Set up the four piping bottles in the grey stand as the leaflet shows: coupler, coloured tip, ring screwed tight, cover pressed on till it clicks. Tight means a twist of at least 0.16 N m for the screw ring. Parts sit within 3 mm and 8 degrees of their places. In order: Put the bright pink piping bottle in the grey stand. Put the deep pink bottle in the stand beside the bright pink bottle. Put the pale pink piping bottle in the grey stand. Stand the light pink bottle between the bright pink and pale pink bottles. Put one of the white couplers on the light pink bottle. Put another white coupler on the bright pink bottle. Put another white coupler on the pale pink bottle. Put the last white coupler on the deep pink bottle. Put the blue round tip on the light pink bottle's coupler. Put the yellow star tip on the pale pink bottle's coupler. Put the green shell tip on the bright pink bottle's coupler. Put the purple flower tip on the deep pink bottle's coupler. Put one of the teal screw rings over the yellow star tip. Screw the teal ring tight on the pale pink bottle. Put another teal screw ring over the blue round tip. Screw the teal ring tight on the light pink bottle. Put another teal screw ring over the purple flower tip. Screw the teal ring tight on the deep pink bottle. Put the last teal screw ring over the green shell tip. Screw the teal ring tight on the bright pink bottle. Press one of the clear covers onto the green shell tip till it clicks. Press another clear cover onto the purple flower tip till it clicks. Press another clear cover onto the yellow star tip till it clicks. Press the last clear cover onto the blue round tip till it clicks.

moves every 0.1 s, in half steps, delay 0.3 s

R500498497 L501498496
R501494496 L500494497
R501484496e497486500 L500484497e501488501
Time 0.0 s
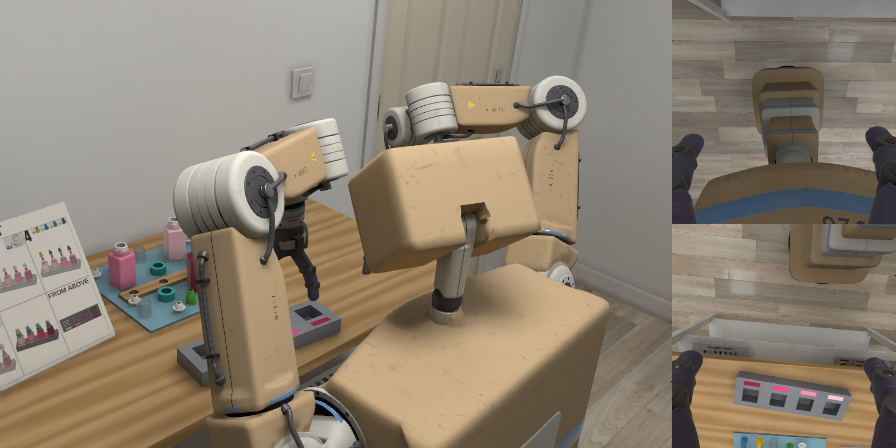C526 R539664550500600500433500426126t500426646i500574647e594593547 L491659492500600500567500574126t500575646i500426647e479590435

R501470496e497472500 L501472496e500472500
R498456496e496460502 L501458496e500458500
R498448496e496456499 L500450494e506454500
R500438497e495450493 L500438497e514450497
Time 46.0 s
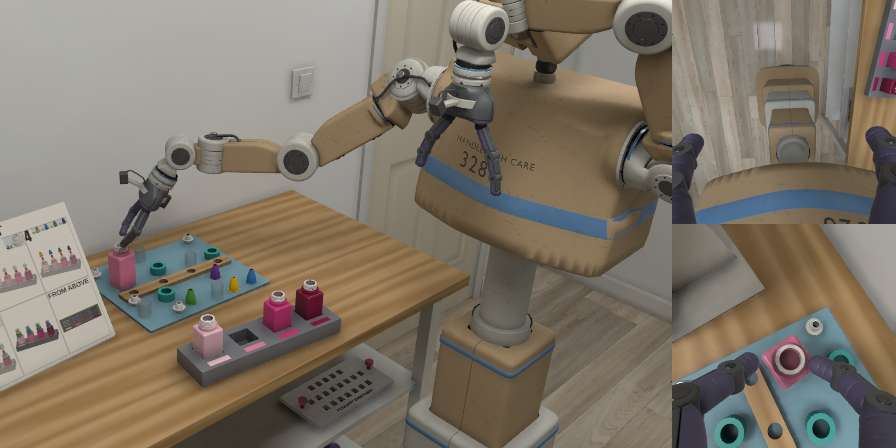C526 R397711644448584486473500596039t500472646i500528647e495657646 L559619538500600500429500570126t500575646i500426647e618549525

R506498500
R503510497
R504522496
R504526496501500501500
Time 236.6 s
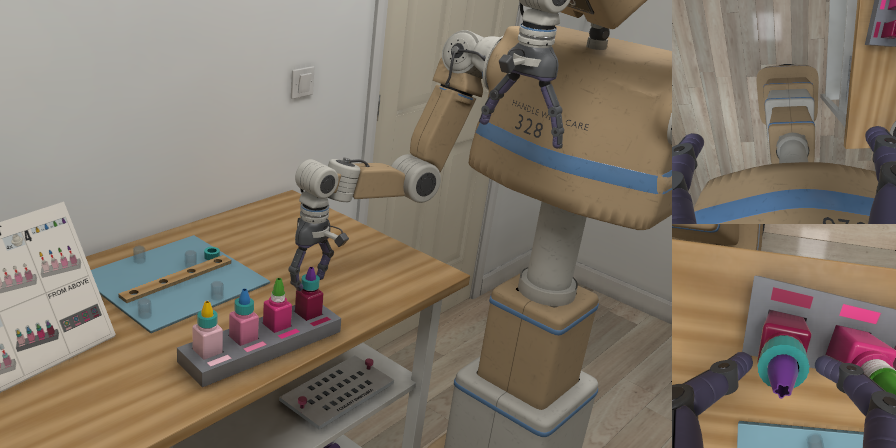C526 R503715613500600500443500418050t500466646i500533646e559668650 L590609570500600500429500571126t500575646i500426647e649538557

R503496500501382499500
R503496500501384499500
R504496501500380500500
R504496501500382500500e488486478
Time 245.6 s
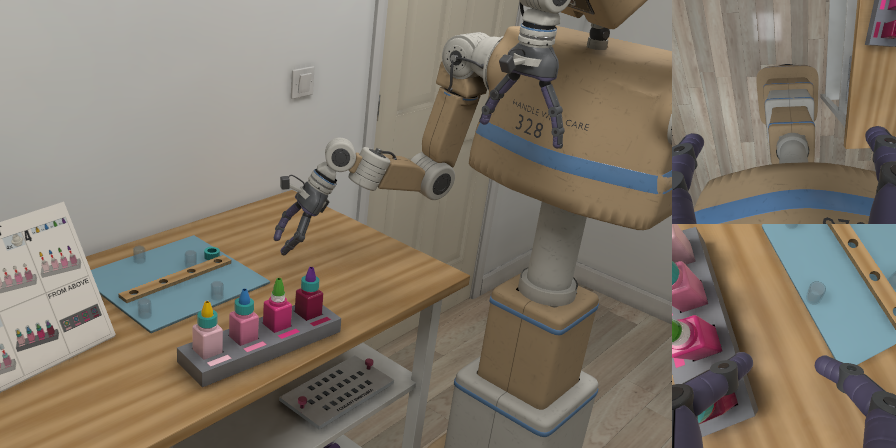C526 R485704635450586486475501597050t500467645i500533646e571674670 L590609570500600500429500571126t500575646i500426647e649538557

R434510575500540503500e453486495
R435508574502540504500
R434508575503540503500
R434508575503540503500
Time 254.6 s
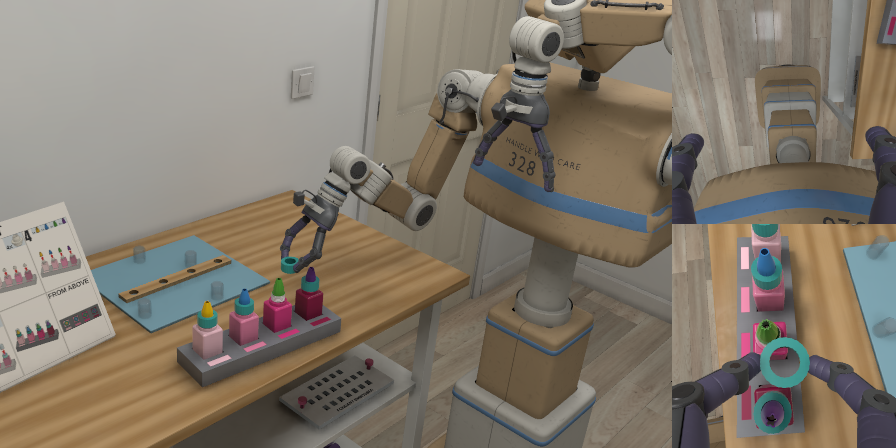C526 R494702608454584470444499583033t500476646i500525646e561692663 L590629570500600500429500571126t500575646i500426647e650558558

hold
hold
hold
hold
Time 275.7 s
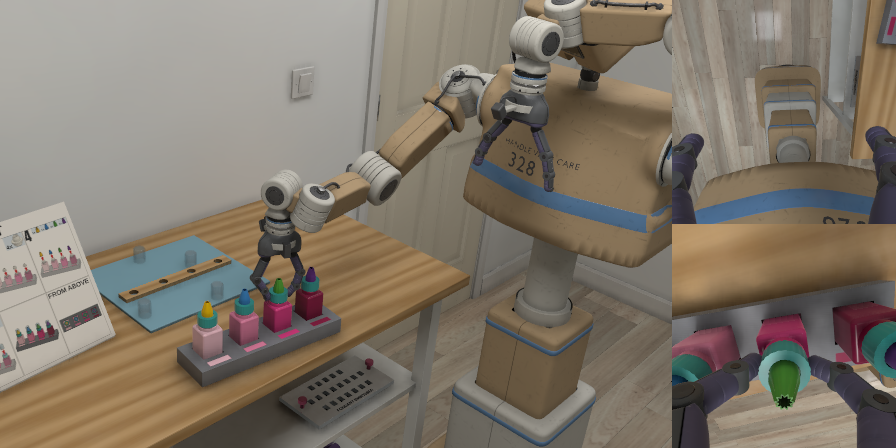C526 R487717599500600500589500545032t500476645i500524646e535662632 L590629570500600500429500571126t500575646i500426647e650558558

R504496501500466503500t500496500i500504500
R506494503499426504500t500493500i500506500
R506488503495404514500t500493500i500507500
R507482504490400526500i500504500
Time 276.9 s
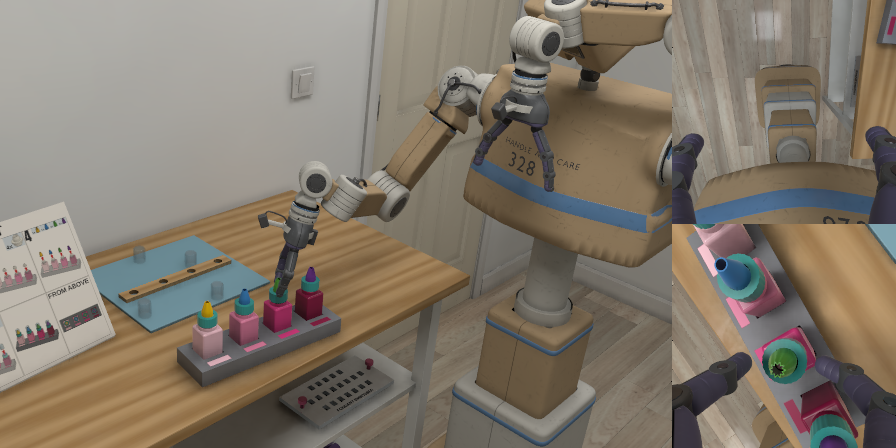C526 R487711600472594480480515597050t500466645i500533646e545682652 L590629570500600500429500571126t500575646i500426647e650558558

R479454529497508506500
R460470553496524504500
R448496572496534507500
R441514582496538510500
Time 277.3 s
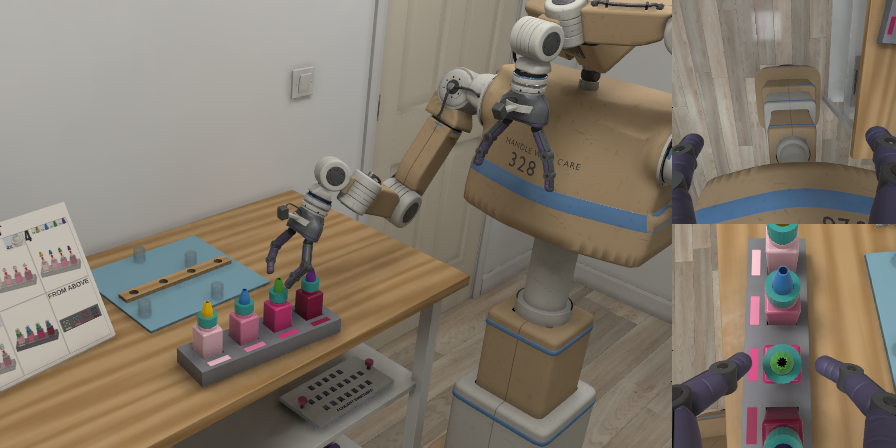C526 R487705600459586470441500580050t500466645i500533646e550686657 L590629570500600500429500571126t500575646i500426647e650558558

R434528586496540510500
R434534584496538510500
R433536585498538511500
R434536586499538513500
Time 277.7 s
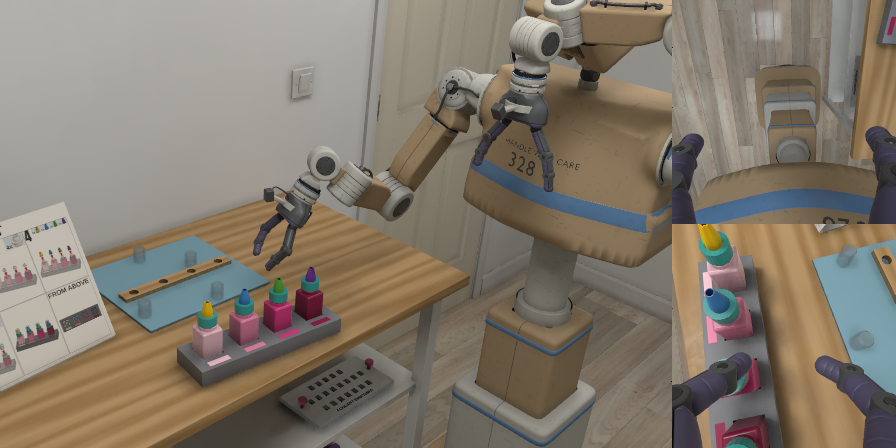C526 R476703614450583477459500591050t500466645i500533646e548686663 L590629570500600500429500571126t500575646i500426647e650558558

R434536586499540513500
R437538583501538511500
R437538583502538513500
R436536582502538513500e474484493
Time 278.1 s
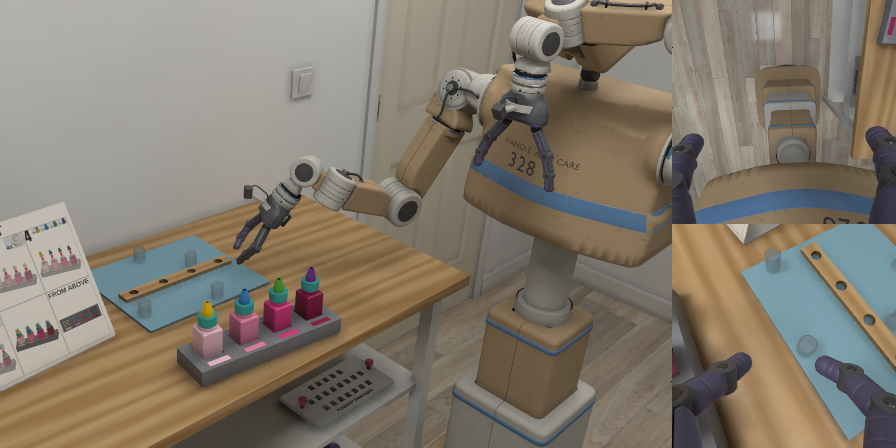C526 R462711632440579490484501599051t500466645i500533646e552687659 L590629570500600500429500571126t500575646i500426647e650558558

R436536582502538513500
R437532581502538513500
R441530573503534511500
R446526568503532511500
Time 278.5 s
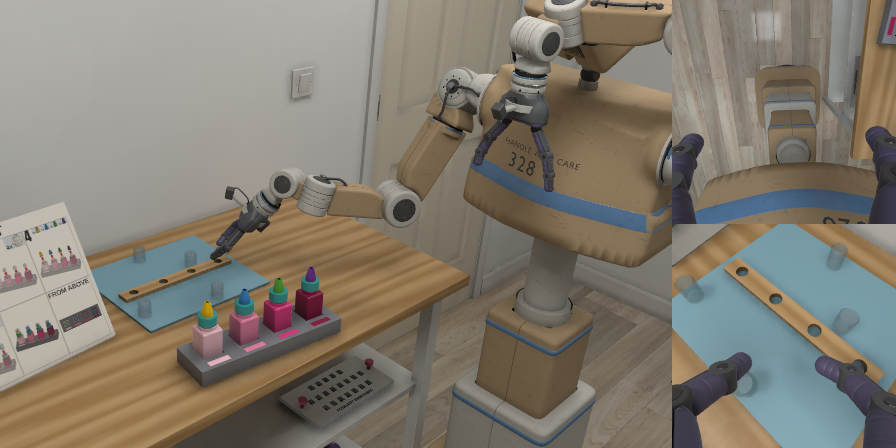C526 R448719650434575507511500599051t500466645i500533646e550685654 L590629570500600500429500571126t500575646i500426647e650558558

R461520551503524508500
R476512535502516504500
R491504516500508503500
hold
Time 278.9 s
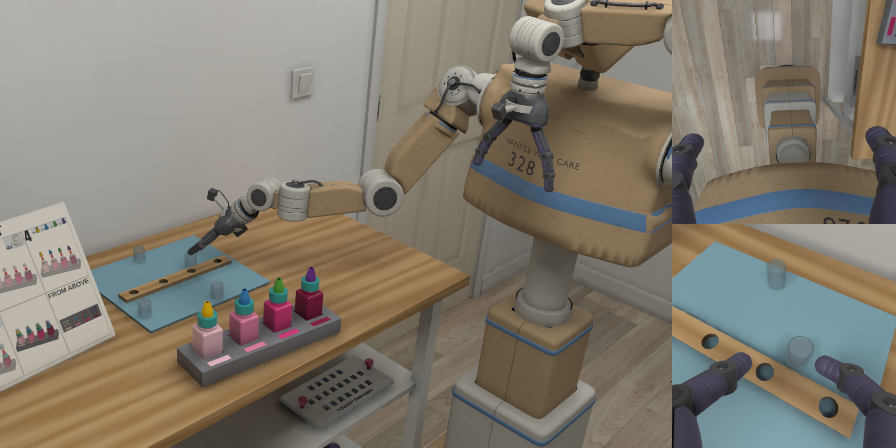C526 R435726666433570525535500594051t500466645i500533646e540679655 L590629570500600500429500571126t500575646i500426647e650558558

R504496498
hold
R503498500t500504500i500495500
R500518500
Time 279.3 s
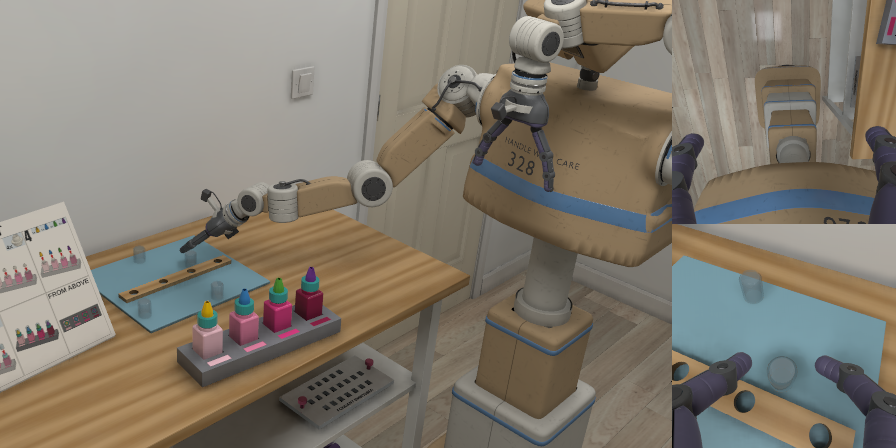C526 R431728671433568530542500591051t500466645i500533646e535675655 L590629570500600500429500571126t500575646i500426647e650558558

R500538500
R503542500t500500501i500499500
R503534500500500500500t500507499i500490498
R504518498t500503500i500499500
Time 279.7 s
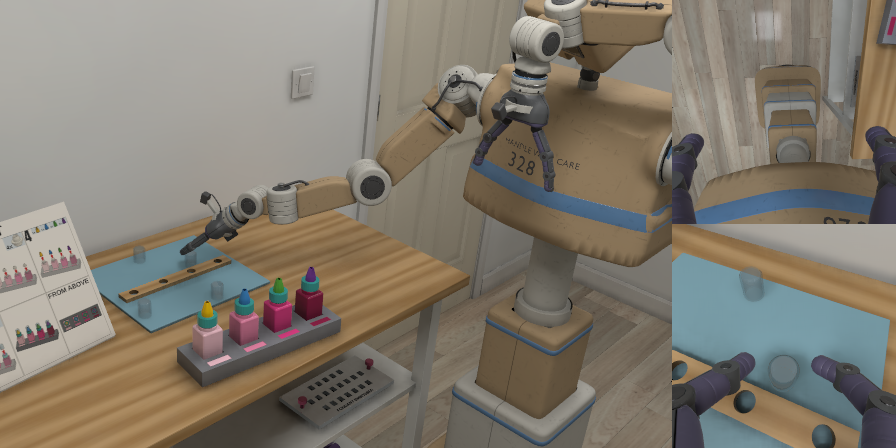C526 R431731671433568530542500591044t500469645i500529646e534674655 L590629570500600500429500571126t500575646i500426647e650558558

Rt500508498i500489497
R506494500500500500500t500499501i500503501
Rt500498501
Ri500506502
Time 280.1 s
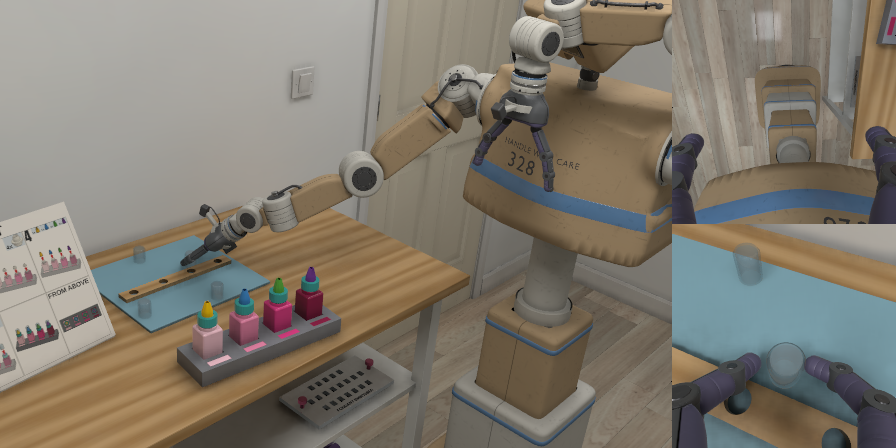C526 R430738671434568531542500591034t500473645i500524646e530669656 L590629570500600500429500571126t500575646i500426647e650558558

hold
hold
R507492501
R509492502
hold
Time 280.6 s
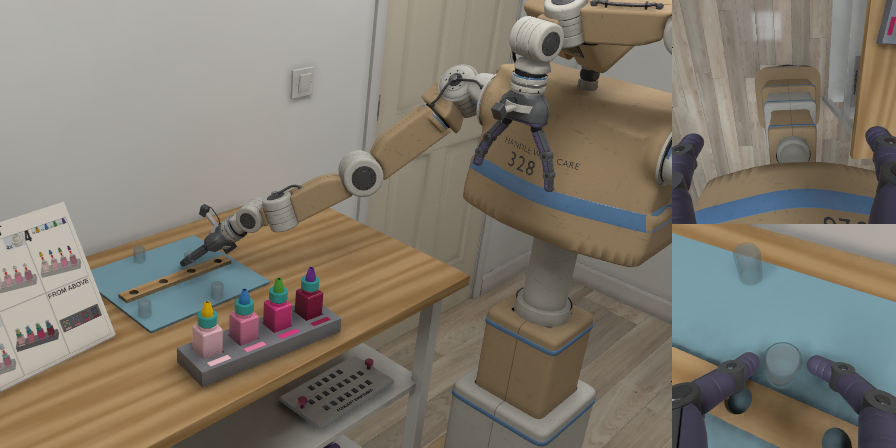C526 R430738671434568531542500591038t500472646i500527647e529669655 L590629570500600500429500571126t500575646i500426647e650558558

R507494501
hold
hold
R504494498t500505500i500495500
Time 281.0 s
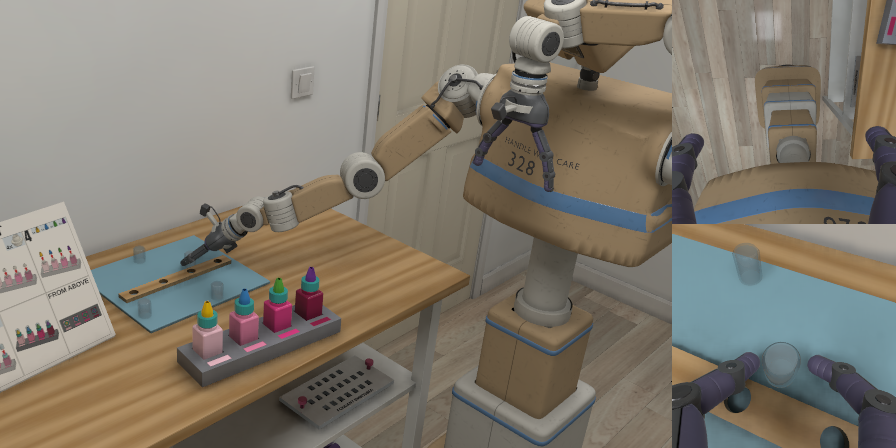C526 R431738671434568531542500591038t500472646i500527647e530670655 L590629570500600500429500571126t500575646i500426647e650558558

R503494497
R503494497t500505500i500495500
Rt500505500i500495500
Rt500505500i500495500
Rt500501500i500499500
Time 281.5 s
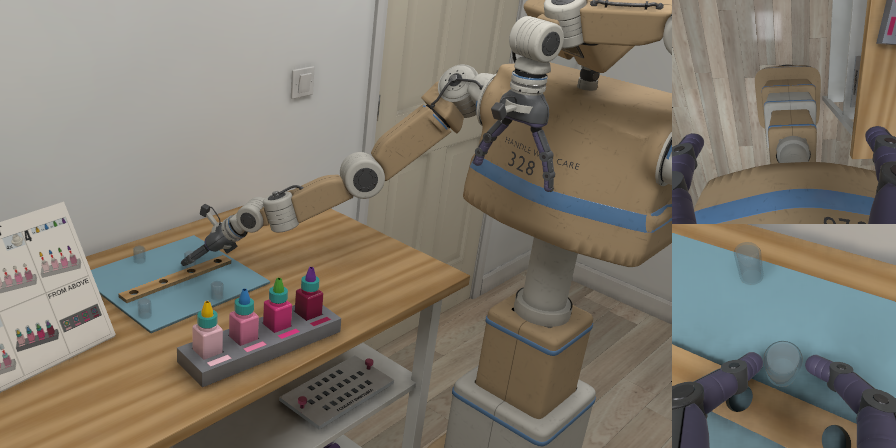C526 R431738671434568531542500591032t500476646i500524647e530670655 L590629570500600500429500571126t500575646i500426647e650558558

Rt500509497i500485495
Rt500518492i500472487
Rt500526488i500463480
Rt500525488i500465481
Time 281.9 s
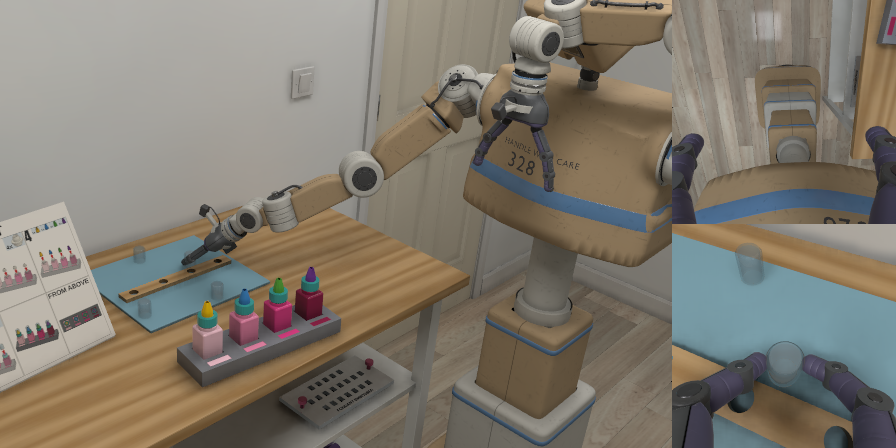C526 R430738670434568531542500591026t500479647i500522647e530669655 L590629570500600500429500571126t500575646i500426647e650558558

R506490500t500526488i500464481
R506484500
R507466498t500525488
R511448494500498500500
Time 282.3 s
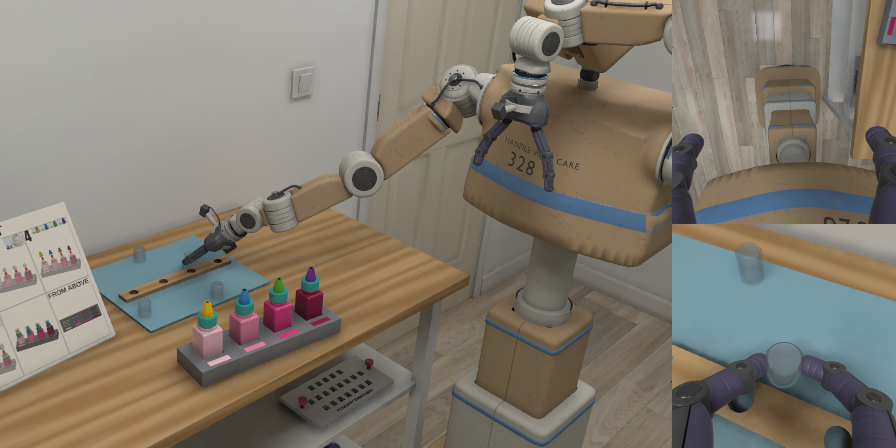C526 R430738670434568531542500591022t500480646i500519646e530669655 L590629570500600500429500571126t500575646i500426647e650558558

R528442469500488500500
R548444444500476500500e571558497
R565450426501466501500
R567456421501464501500
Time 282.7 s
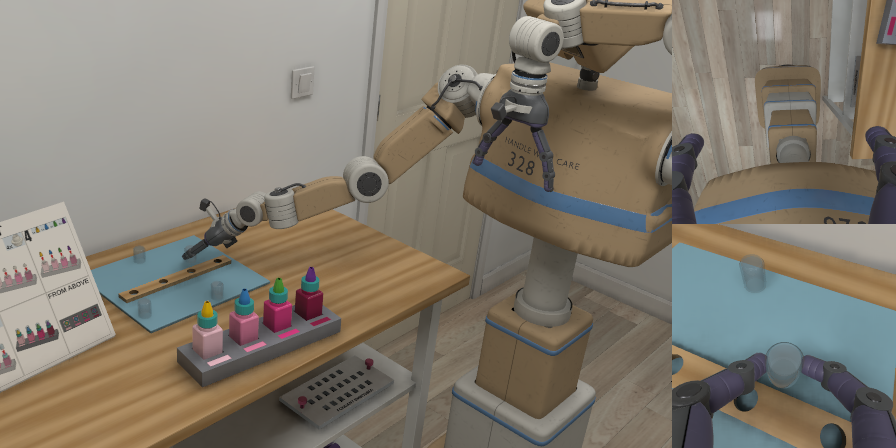C526 R431733670434568530541500591022t500481645i500519646e533673654 L590629570500600500429500571126t500575646i500426647e650558558

R570460415500462500500
R567460415500464500500
R568460413500462500500
R567460415500462500500e543518504
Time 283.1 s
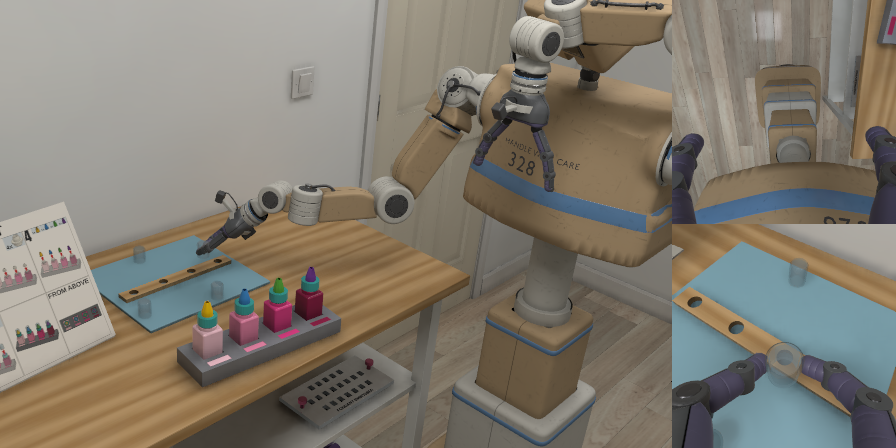C526 R442722656428568516522500598022t500481645i500519646e549685653 L590629570500600500429500571126t500575646i500426647e650558558

R568458413500462500500
R568458413500462500500
R568458413500462500500
R567460412500462500500
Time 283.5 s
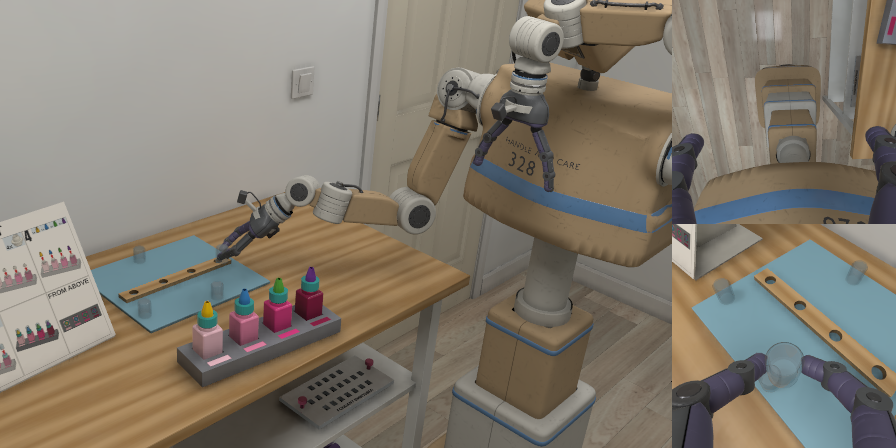C526 R455715638427568497496500600022t500481645i500519646e561690653 L590629570500600500429500571126t500575646i500426647e650558558

R567460412500462500500
R566458414500462500500
R562464421501464499500
R556470430501468499500
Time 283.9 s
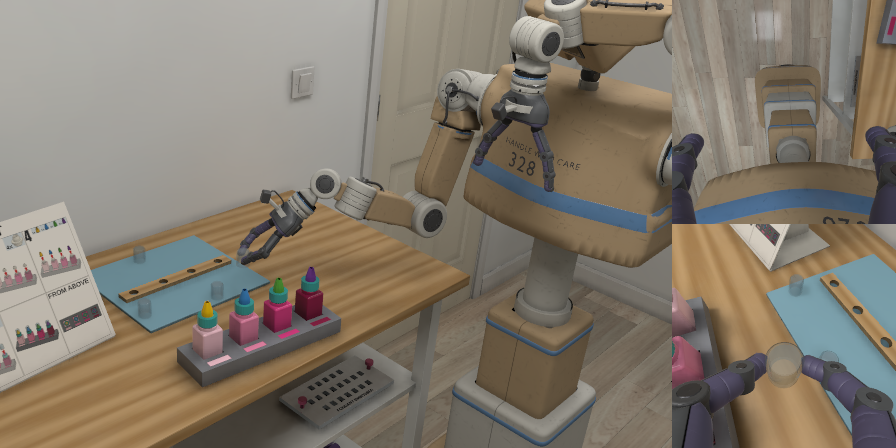C526 R469707620430568478470500595022t500481645i500519646e567692653 L590629570500600500429500571126t500575646i500426647e650558558

R544480446500476500500
R531488460500482500500
R517494478
hold
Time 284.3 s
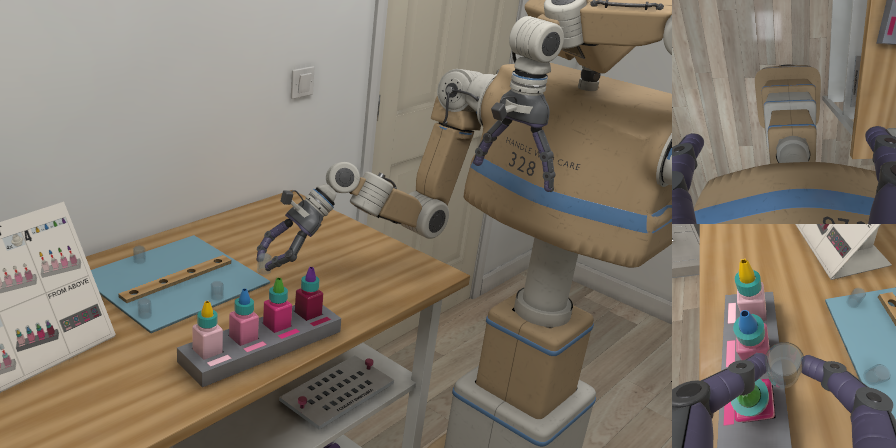C526 R481700603437568462448499585022t500481645i500519646e567692653 L590629570500600500429500571126t500575646i500426647e650558558

hold
hold
hold
hold
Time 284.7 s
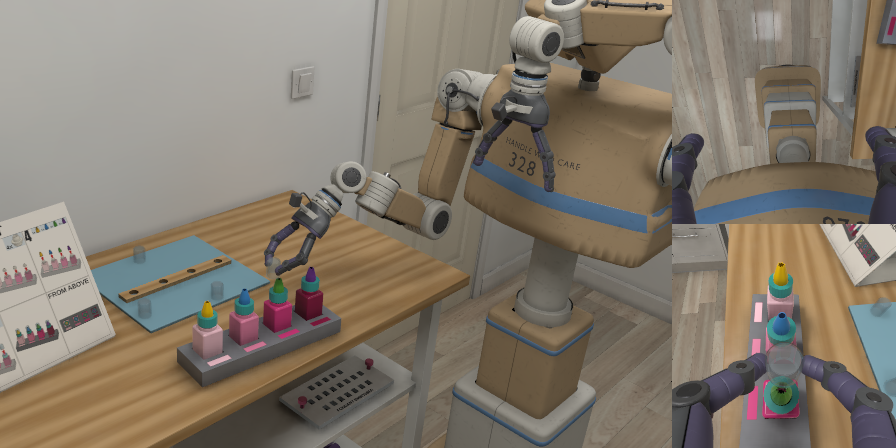C526 R485699598441568458441499581022t500481645i500519646e569691651 L590629570500600500429500571126t500575646i500426647e650558558

R501498499
hold
hold
hold
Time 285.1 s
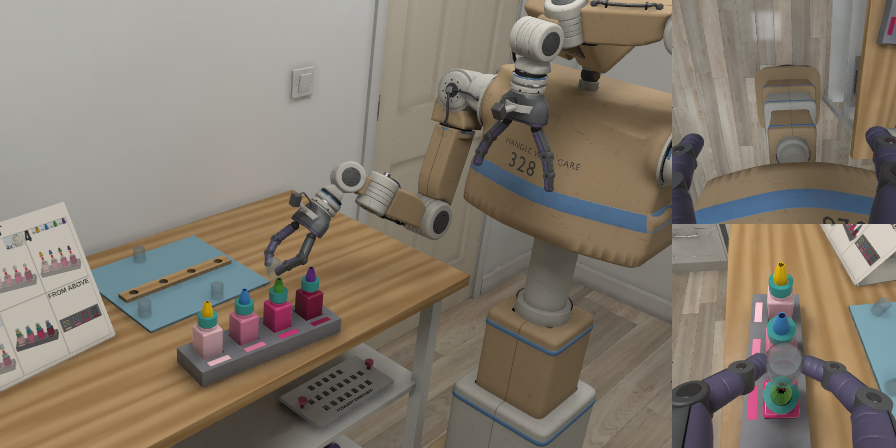C526 R485699598441568457441499581022t500481645i500519646e569691651 L590629570500600500429500571126t500575646i500426647e650558558

Re506500500
Re503502508
Re502504518
Re500506524
Re499506531
